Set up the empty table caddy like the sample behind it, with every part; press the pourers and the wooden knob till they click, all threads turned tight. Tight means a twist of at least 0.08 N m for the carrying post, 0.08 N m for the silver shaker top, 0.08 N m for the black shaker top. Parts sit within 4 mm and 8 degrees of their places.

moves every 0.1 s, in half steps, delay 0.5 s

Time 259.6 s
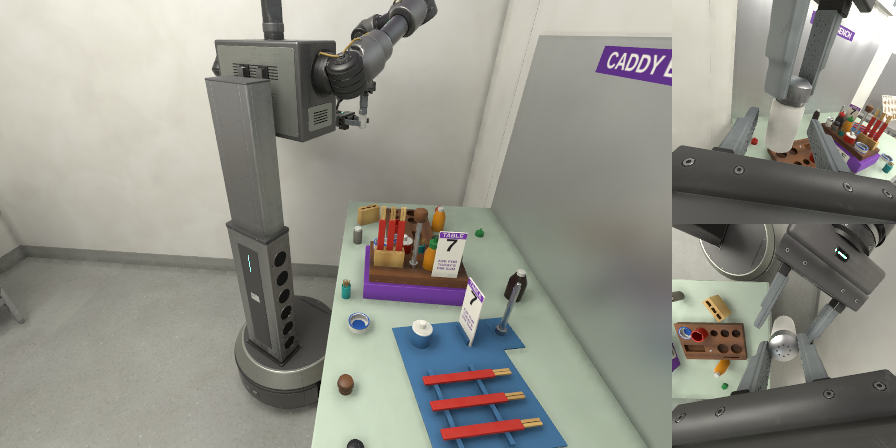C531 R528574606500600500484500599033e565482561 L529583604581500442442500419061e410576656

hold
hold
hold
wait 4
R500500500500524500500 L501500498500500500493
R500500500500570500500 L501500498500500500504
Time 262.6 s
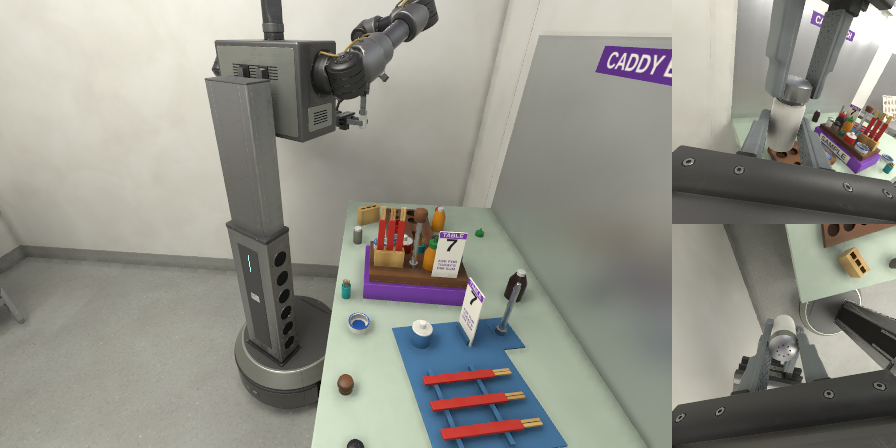C531 R527574606500600500468500405033e567485562 L530583604582500442442500418033e410576656

R498498499499612502500e504508501
R498498499499588502500
R500500500498542503500
R500500500
hold
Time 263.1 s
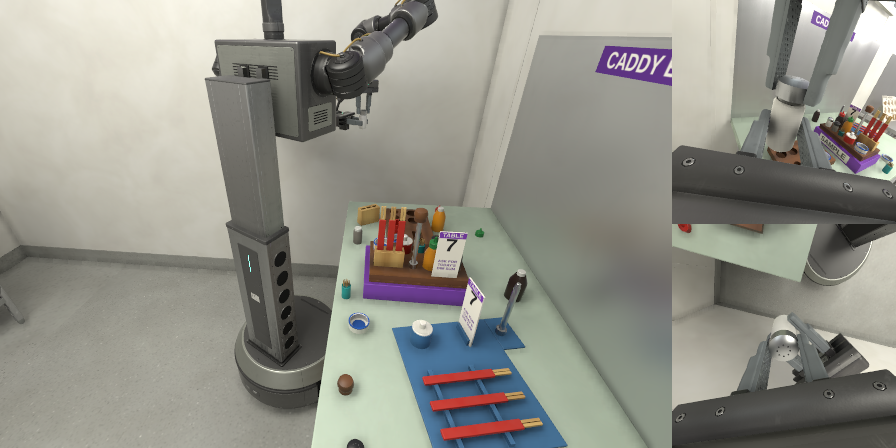C531 R528574606501600500404501472033e566484562 L530583604582500442442499418033e410576656

hold
hold
hold
R497498498500500503500
hold
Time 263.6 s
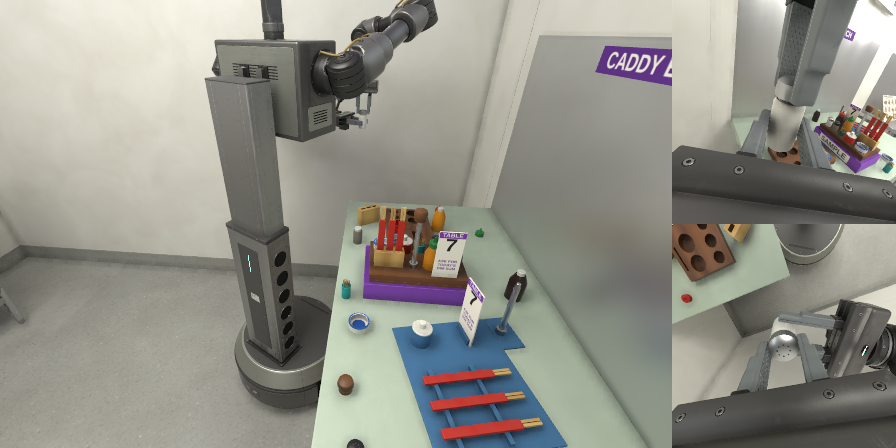C531 R528574606500600499402500522033e567486562 L530583604582501442442500418033e410576656

hold
hold
R497500500500500500510
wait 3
R501500498502474501500
R501500498502428501500
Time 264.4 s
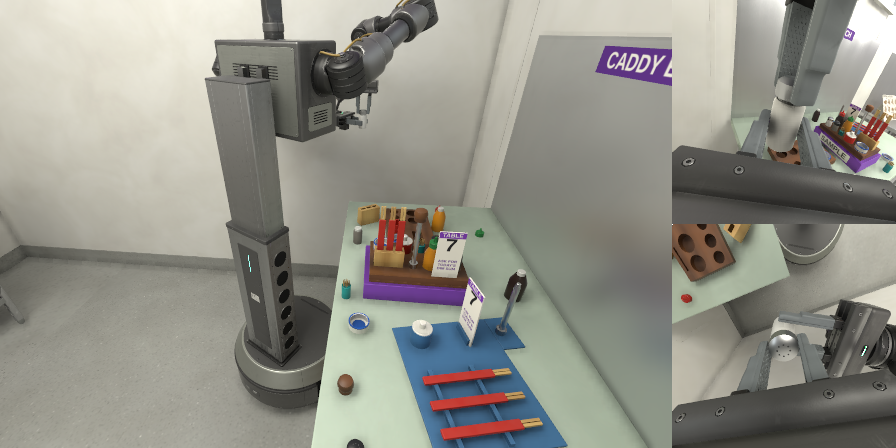C531 R527574606500600500402500522033e567486562 L529583604581500442442500419033e410576656

R498498499500394500500e492482497
R498498499500386500500
R498500499500382500500
R498500499500382500500e490484497
R500500500500384500500
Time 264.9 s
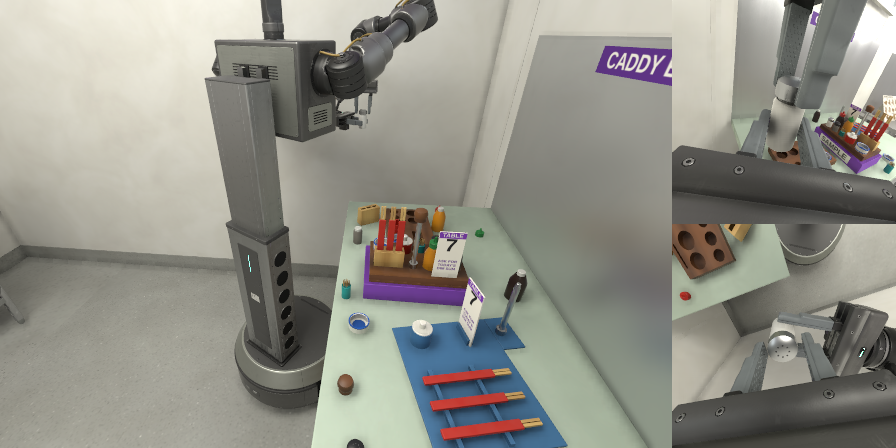C531 R527574606500600500400500507043e567485562 L530583604582500442442500418033e410577656

R500500500502384501500e489482495
R498500499502384501500
R500498497500384500500
R500498497500384500500e490482497
R500500500502382501500
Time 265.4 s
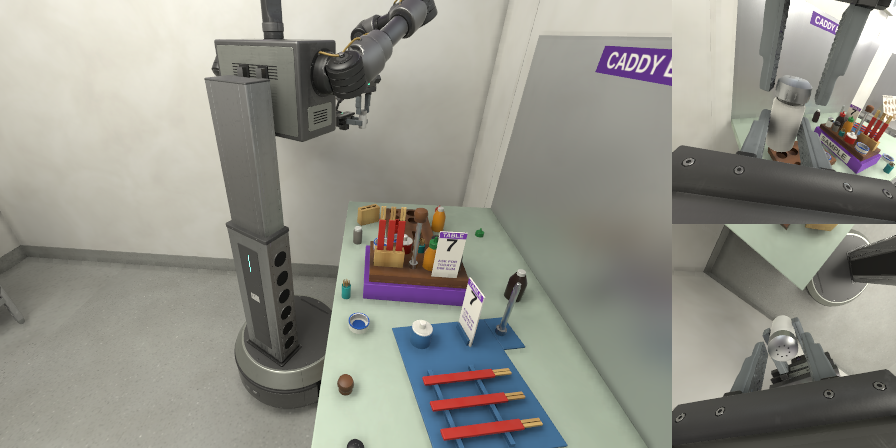C531 R527574606500600500447500415043e564481562 L530583604582500442442500418033e410577655

R501500498502382501500
R501500498502382501500e488482496
R500500500500384500500
R500498500501384498500
R500498500502382501500
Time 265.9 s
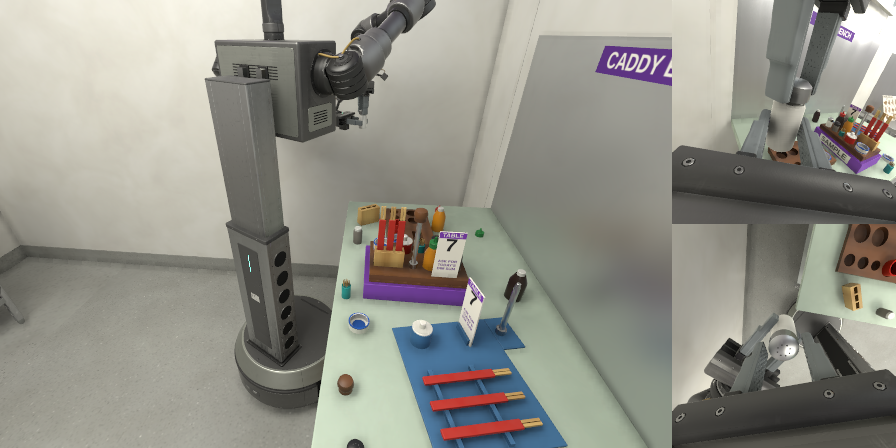C531 R527574605500600500551500414043e561477561 L530583604582500442442500418033e410576656

R500500500502382501500e486484495
R502500501502382501500
R503500500500384500500
R500500500500384500500e484484498
R499498502502384501500
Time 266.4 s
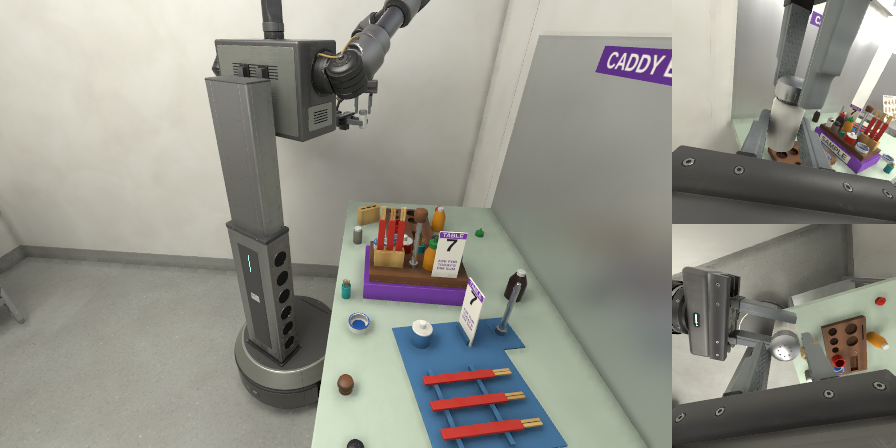C531 R527574605500600500600500507043e558473560 L530583604582500442442500418033e410576655

R500498500502382501500e496496499
R500500500500382500500
R500500500500384500500
R500500500500384500500
R500500500500408500500
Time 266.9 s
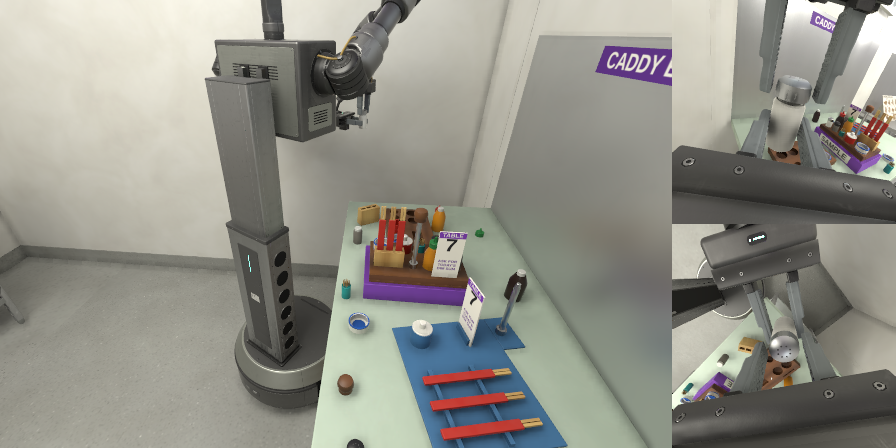C531 R527574606500600500539500592043e554468559 L530583604582500442442500418033e410577656

R498500499500456500500
hold
hold
R500500500500500500500
hold
